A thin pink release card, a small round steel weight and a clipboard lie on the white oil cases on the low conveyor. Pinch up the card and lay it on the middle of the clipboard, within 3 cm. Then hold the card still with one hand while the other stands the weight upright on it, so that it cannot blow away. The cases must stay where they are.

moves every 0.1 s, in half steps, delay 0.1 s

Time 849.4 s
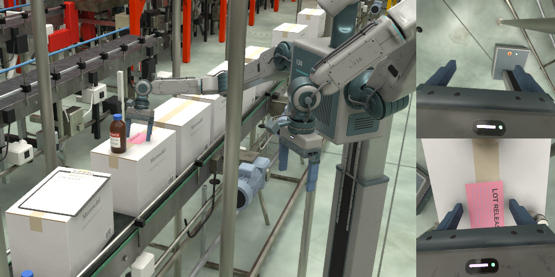C523 R433732788489596474407500538088e529673803 L557656548500600500458500591110e628545553

hold
R502496500
hold
hold
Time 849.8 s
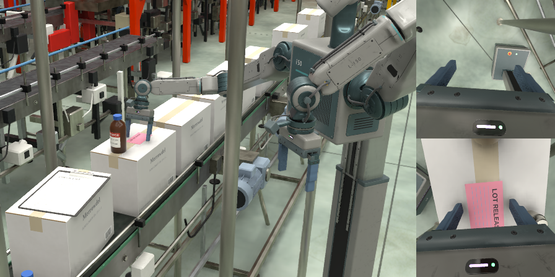C523 R432732788490596474407501538088e529673803 L556656548500600500458500591110e628545553

R504498502502500500496
R504498504
R504500504
hold
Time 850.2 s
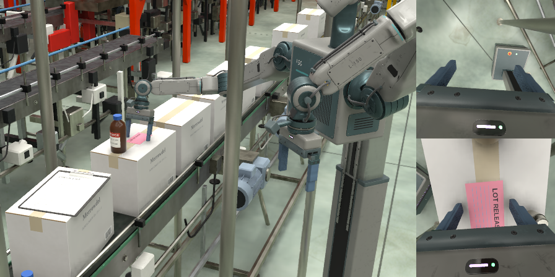C523 R433732788490596475407500538085e529673803 L557656548500600500458500591110e628545554

R504500502500500500496
R504500502
R504500502500502500496
R504500504
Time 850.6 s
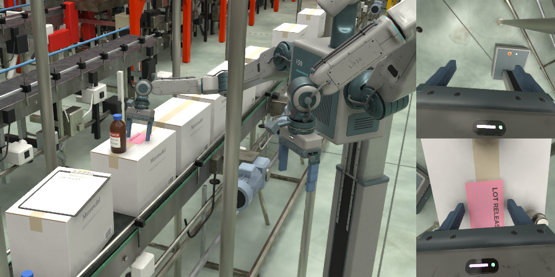C523 R433732788489596475407500538077e529673803 L557656548500600500458500591110e628545553

R504500504500500500496
R504500504
R504500504500500500496
R504500506
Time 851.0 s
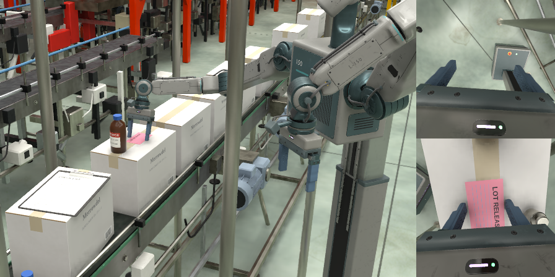C523 R433732789489596474408500538069e529672804 L557656548500600500458500591110e628545553

R504500504500500500496
R504500504
R504500502500500500496
R504500504
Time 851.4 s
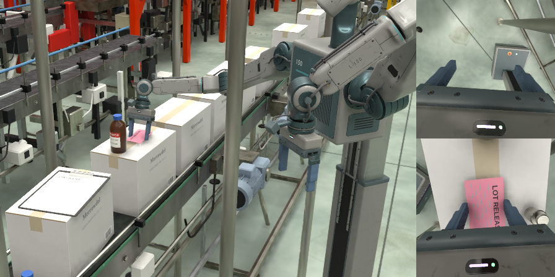C523 R433732790489596474408500538062e530672804 L557656548500600500458500591110e628545554

R504500504500500500496
hold
R504500504500500500496
hold
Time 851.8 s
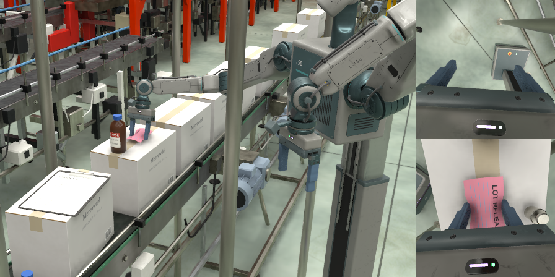C523 R433732790489596474408500538054e530672804 L557656548500600500458500591110e628545554

R504500504502500500496
hold
R504492504500500500496
R502482502500500500500
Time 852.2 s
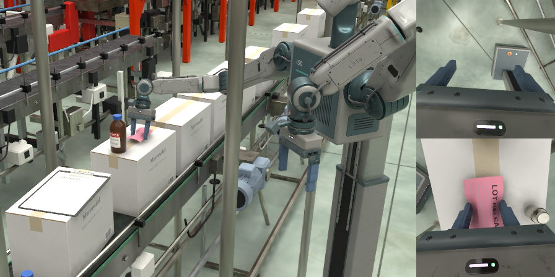C523 R434732790489596475408500538046e530672805 L557656548500600500458500591110e628545553

R502464500500500500496
R502448498
R504454500500500500496
hold
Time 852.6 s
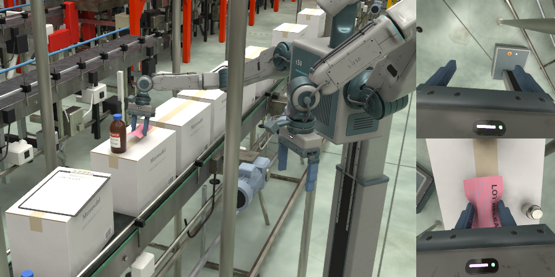C523 R434727791490596475408500538039e530669806 L556655548500600500458500591110e628545554

R502488500500500500496
hold
R502498498500500500496
hold
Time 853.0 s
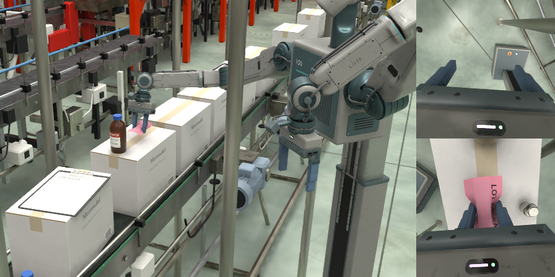C523 R434725791490596475408500538031e530667807 L557655548500600500458500591110e628545553

R508490493500504502496
R513478485500514502500
R530474464500522500496
R550480434502528496500
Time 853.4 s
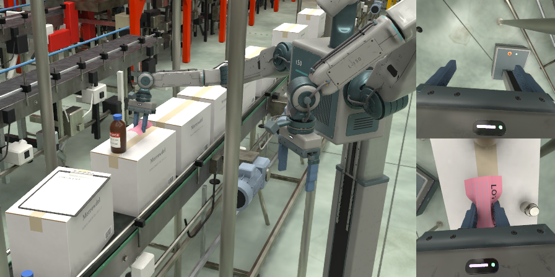C523 R435724789488596475409500542024e531666809 L556655548500600500458500591110e628545553

R562488405502528494496
R564496383503528492500
R551498370502530496500
R535496363502532500500
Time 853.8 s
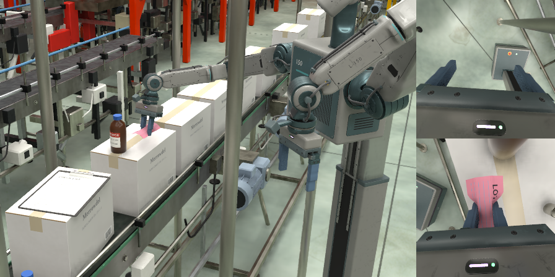C523 R443723774487597479417501556023e536660814 L557655548500600500458500591110e628545553

R512490361500536506496
R490482362499538510500
R472478364497542516500
R457474367497542518500
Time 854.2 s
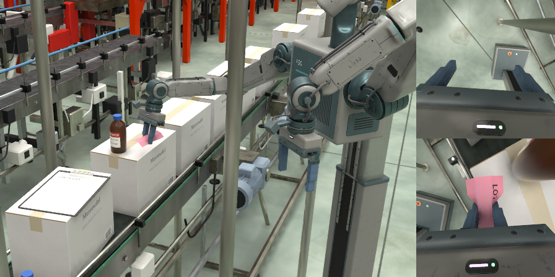C523 R444721749479596483432498574023e535680802 L557655548500600500458500591110e628545554

R445472370498542522500
R435470372498542522500
R427470377496542522500
R423472379496542522500
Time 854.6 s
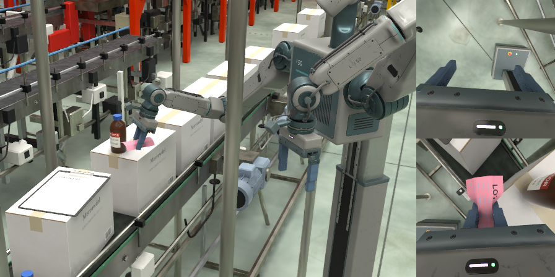C523 R436718731466593487450493586023e530695783 L557655548500600500458500591110e628545554

R420474383496542522500
R420478383497540520500
R420480385497538518500
R422484383495536516500
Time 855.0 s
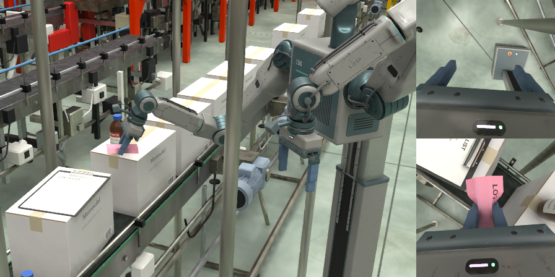C523 R422714711453588495472491596023e522705753 L557656548500600500458500591110e628545554

R426490383495534512500
R428494383495532510500
R429500381494532506500
R431504381494532504500
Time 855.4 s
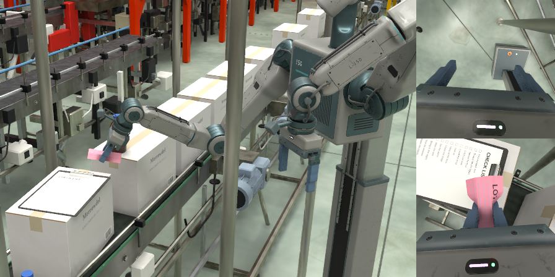C523 R408712689447585503495493600023e514703719 L557656548500600500458500591110e629545553

R435510380492532501500
R440516386492534501500
R451522403492534501500
R467526432494532502500
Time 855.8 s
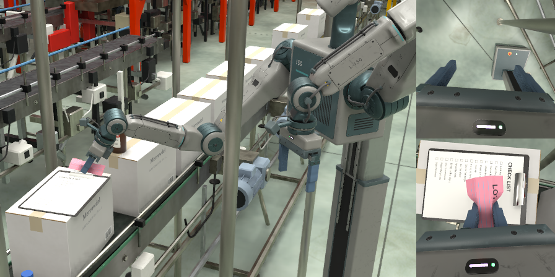C523 R399714672448585509512497599023e508694704 L557656548500600500458500591110e629545553

R481522463496524502500
R493516488
hold
hold
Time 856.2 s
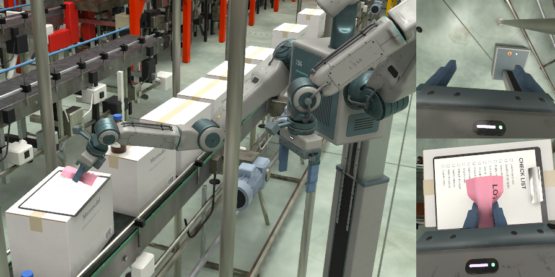C523 R395718665448585514524499597023e505687695 L557656548500600500458500591110e629545553

hold
hold
hold
hold
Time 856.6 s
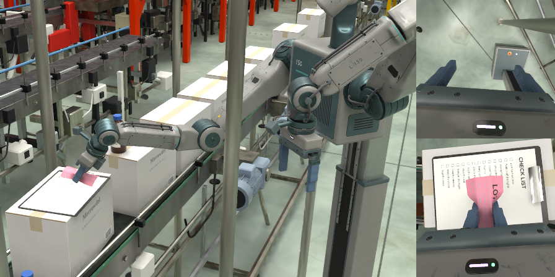C523 R395718665448585514524499597023e505687695 L557656548500600500458500591110e629545553

R500498504
R500498506
hold
R500498504
hold
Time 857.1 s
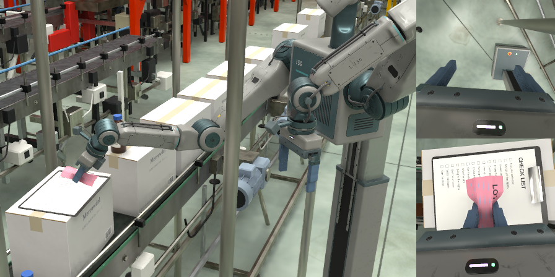C523 R395718665449585514524499597023e505687695 L557656548500600500458500591110e629545553

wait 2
R486504499
R472512496498500500500
R453522491
R447532488
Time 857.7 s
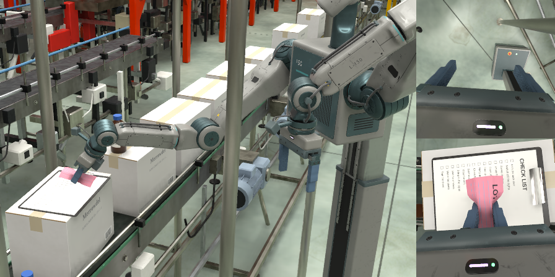C523 R393719665448585514524499597023e503685695 L557656548500600500458500591110e629545553

R451538489
R465542492
R482540497
R494532500498498500540
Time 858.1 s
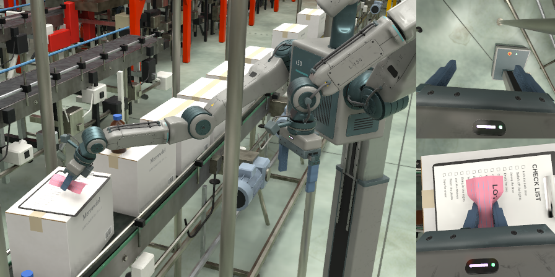C523 R384725663449585513524500597023e496673692 L557656548500600500458500591110e629545553

R502520502498498500540
R502508502498500500540
R504502504500500500540
R504498504500500500540
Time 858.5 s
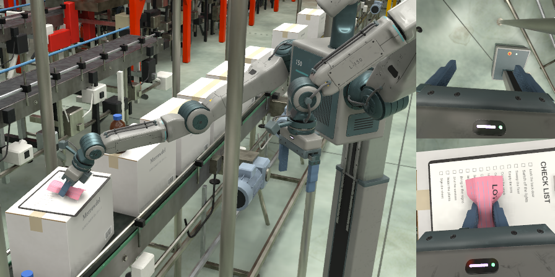C523 R383730662449585512524500597036e494669692 L557656548500600500458500591110e629545553

R504498504500500500540
R504496502
hold
hold
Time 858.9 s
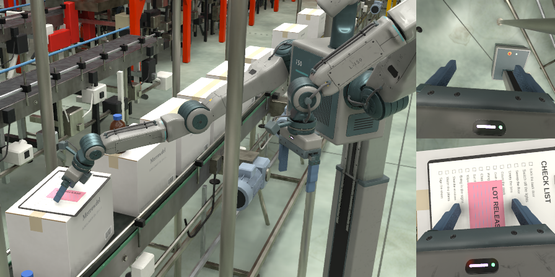C523 R383730662449585512524500597097e494668692 L557656548500600500458500591110e629545553

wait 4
R504496504
hold
hold
hold
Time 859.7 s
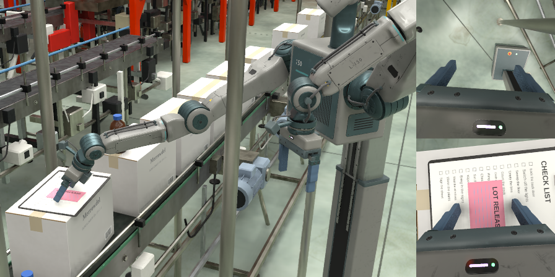C523 R383730662449585512524500597097e494669692 L557656548500600500458500591110e629545553

R498498506500500500496
R495500508
R497500508
R500500506500500500496
R504500504
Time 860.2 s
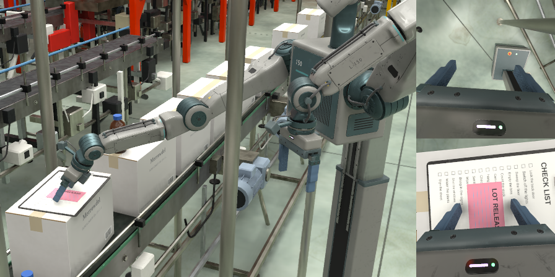C523 R382731663449585513524500597093e493665691 L557656548500600500458500591110e629545553

R506500502500500500496
R508500501
R508500501500500500496
R508500501
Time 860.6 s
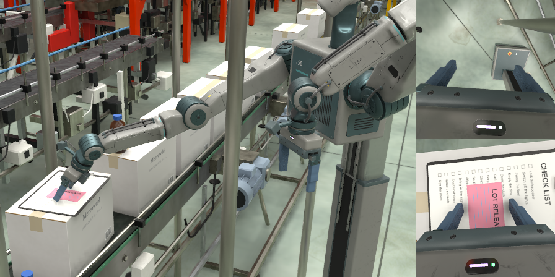C523 R382731663448585513524500597086e492665691 L557656548500600500458500591110e629545553

R508500501500500500496
R510500501
R510500503500500500496
hold
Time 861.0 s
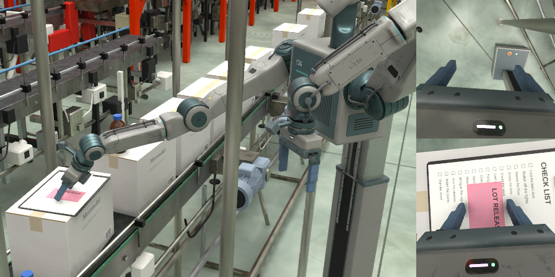C523 R383731663448585513524500597078e493667691 L557656548500600500458500591110e629545553

R508500503500500498496
R508500501
R508500501500500498496
R508500501
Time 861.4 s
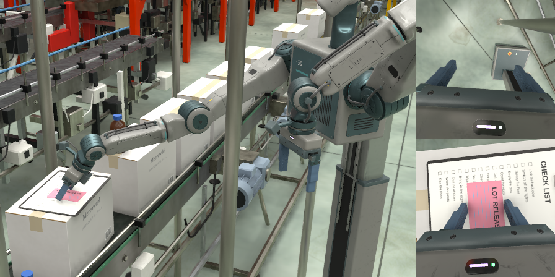C523 R383731663448585513524500597070e494669691 L557656548500600500458500591110e629545553

R508500503500500500496
R508500503
R508500503500500500496
R508500503
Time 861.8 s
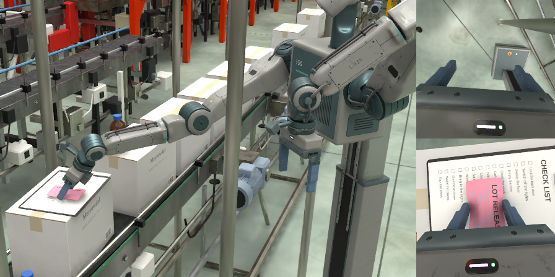C523 R384731662448585513524500597062e495670692 L557656548500600500458500591110e629545553

R508498503500500498496
R506492502
R504482502500500498496
R502462502
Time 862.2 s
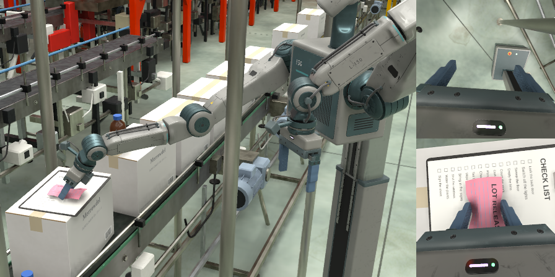C523 R385731662449585513524500597051e496672692 L557656548500600500458500591110e629545553

R502448504500498502496
R504456504
R504472504500500500496
hold
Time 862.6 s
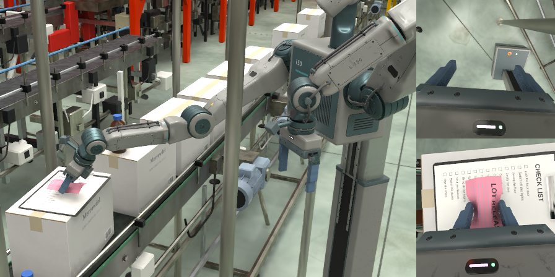C523 R385724662448585513524500597043e497674692 L557656548500600500458500591110e629545553

R502494502500500500496
hold
R502498504500500500496
R502498504
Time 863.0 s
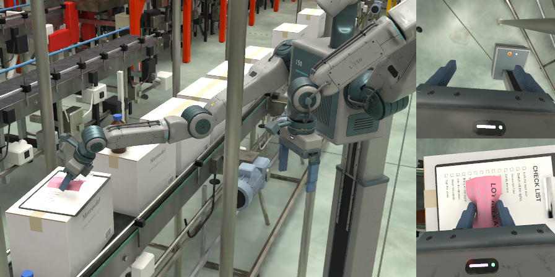C523 R385723662449585513524500597036e497674692 L557656548500600500458500591110e629545553

R502498506500500500496
R499500518
R498506532498500500496
R497516544
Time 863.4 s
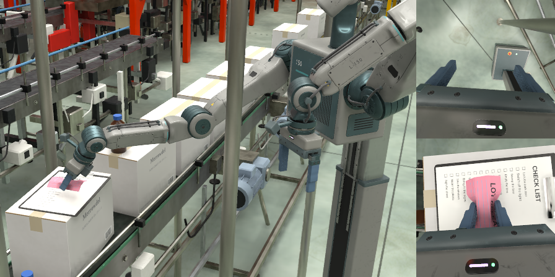C523 R385724664449585513524500597028e496674693 L557656548500600500458500591110e629545553

R497526544498500500496
R498530532
R501528520500500500540
R503520508500500500540
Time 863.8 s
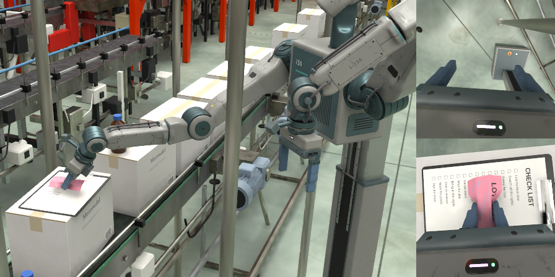C523 R384727669449585512524500597025e497677697 L557656548500600500458500591110e629545553

R504508502500500500540
R504502502500500500540
R502498502500500500540
R502498502500500500533
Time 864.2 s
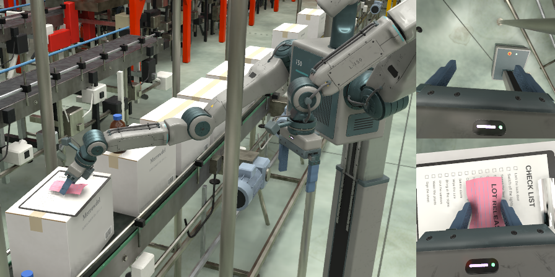C523 R384730670449585512524500597065e497677697 L557656548500600500458500591110e629545553

hold
R502496502
hold
hold
R502502504
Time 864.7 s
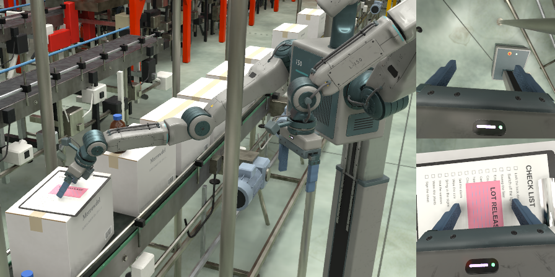C523 R384730670449585512524500597098e497676697 L557656548500600500458500591110e629545553

R504506502
R514506499
R526504496
R540504493
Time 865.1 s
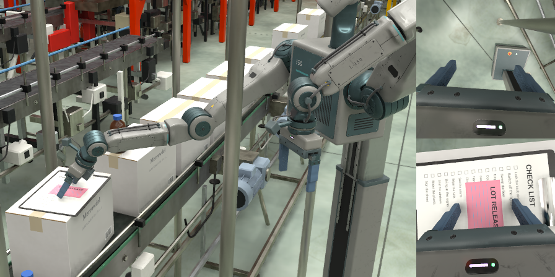C523 R385731670448585513524500597098e497677697 L557656548500600500458500591110e629545553

R549504491
R553504490
R553504490
R549504491
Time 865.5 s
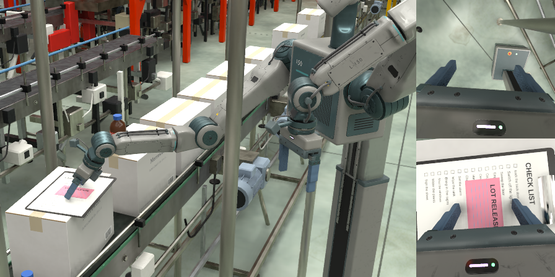C523 R392731668448585513524500597098e503686697 L557656548500600500458500591110e629545553

R544504493
R530504496
R518502499
R508492499
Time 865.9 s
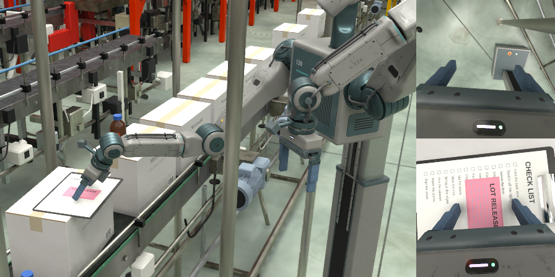C523 R398731667448585513524500597098e509692697 L557656548500600500458500591110e629545553

R506480502
R514462499
R526450496
R545450491
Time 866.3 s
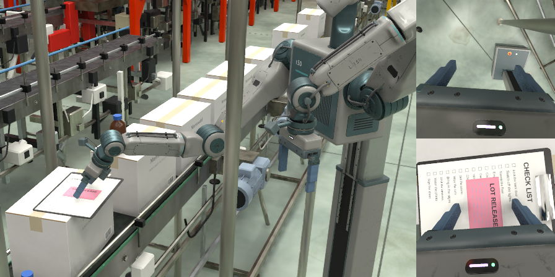C523 R400726666449585512524500597098e510693697 L557656548500600500458500591110e629545553

R557458488
R559468486
R551480490
R534488494
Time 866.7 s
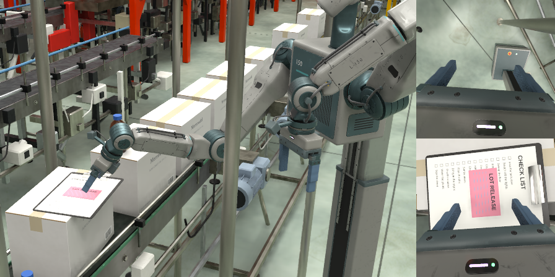C523 R408721664449585512524500597098e515697695 L557656548500600500458500591110e629545553

R518494499
hold
hold
hold
hold
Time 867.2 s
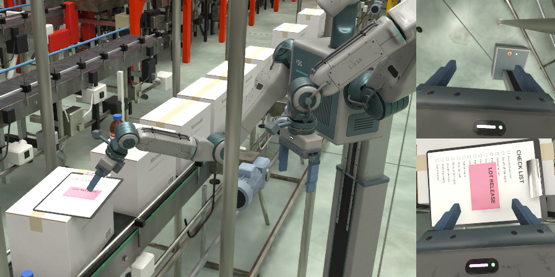C523 R411720663449585512524500597098e518699694 L557656548500600500458500591110e629545553

hold
R500498502
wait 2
R505486518498502500500
R511472537498504502500
R519470569
R527476596498504502497
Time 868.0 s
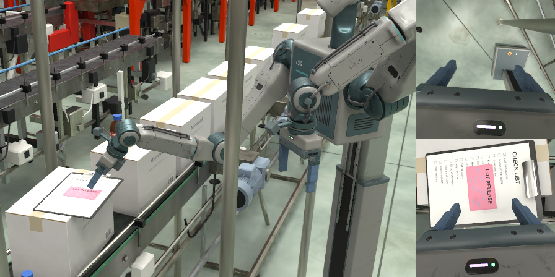C523 R412718666448585513525501597098e518700696 L557656548500600500458500591110e629545553

R532486618498502502497
R535494630
R538500636
R540502638500500500496
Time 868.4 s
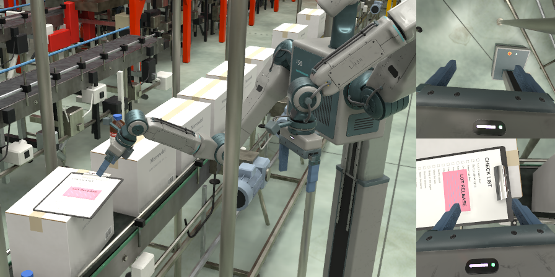C523 R417716685448584512526502597095e521706709 L557656548500600500458500591110e629545553

R540504638502502500496
R540502638504504502500
R542500637506504502496
R542498637506504502500
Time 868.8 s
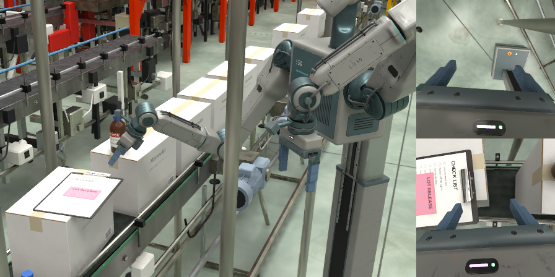C523 R424717710447584514527501596087e526711737 L557656548500600500458500591110e629545553

R542496637508506499496
R542496637508506499500
R542494637508508499496
R542494637508506499500
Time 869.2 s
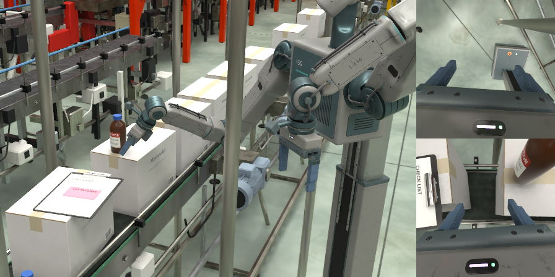C523 R430717730448583519530497595079e530709756 L557656548500600500458500591110e629545553

R540494640508506497496
R538496640508506495500
R534496640506508496496
R528496640504508494500
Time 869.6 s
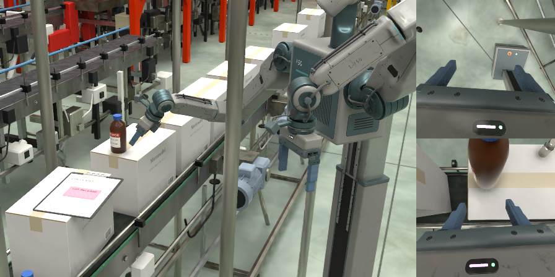C523 R436716752449583524533493594071e536698784 L557656548500600500458500591110e628545553

R514494639502510496496
R500492638500512496500
R477488632494516498496
R457484625492518499500
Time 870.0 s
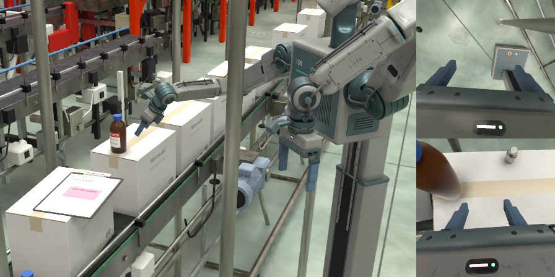C523 R438716775453584528538491592063e539675808 L557655548500600500458500591110e628545553

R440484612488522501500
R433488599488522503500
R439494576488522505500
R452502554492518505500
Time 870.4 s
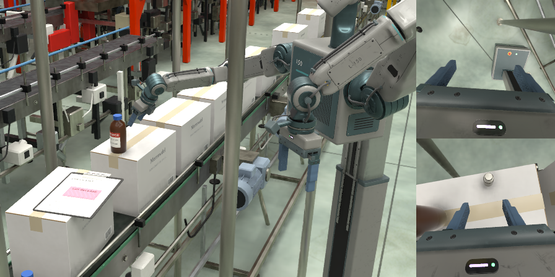C523 R428714794456585528549497587063e536662813 L557656548500600500458500591110e628545553

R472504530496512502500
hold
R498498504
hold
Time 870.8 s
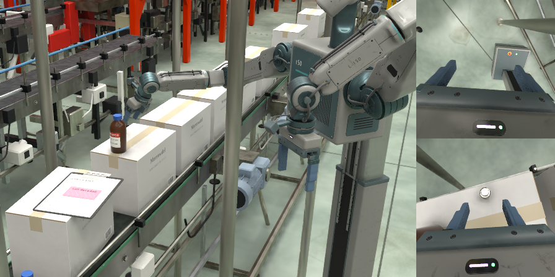C523 R423715799457586528555500584063e534667810 L556655548500600500458500591110e628545554

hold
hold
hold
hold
